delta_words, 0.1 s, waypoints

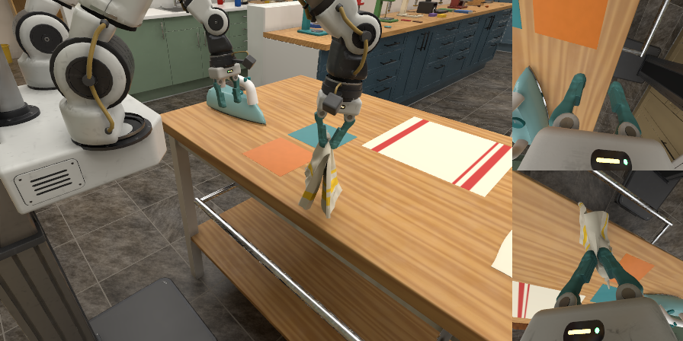R 140 282 539, -10 99 -4, -99 -10 13, 2. L -71 307 824, 13 98 -11, -76 3 -65, 34. Camera 1344, 0 54 84, 100 0 0

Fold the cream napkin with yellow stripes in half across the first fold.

R down 1 away 1 tipaway 0 close 2 L away 1 tipaway 0
